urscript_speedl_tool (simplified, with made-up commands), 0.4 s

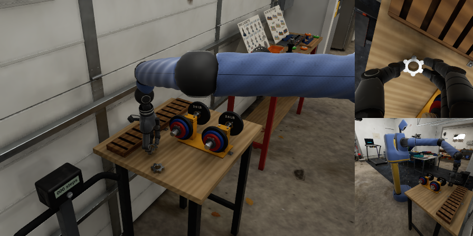R -109 785 1104, 7 99 10, 21 -11 97, 41, tips 0 -31 176, 15 32 178, -15 32 178. Base. Camera 831, 0 50 86, 100 -1 0

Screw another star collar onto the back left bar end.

speedl(in_tool([-0.037, -0.010, -0.043, -0.89, -0.59, -0.83]), a=5)
rq_move(211)
set_thumb([0.000, 0.000, 0.000])
set_index([0.000, 0.000, 0.000])
set_middle([0.000, 0.000, 0.000])
set_base([0.000, 0.000, -0.002])
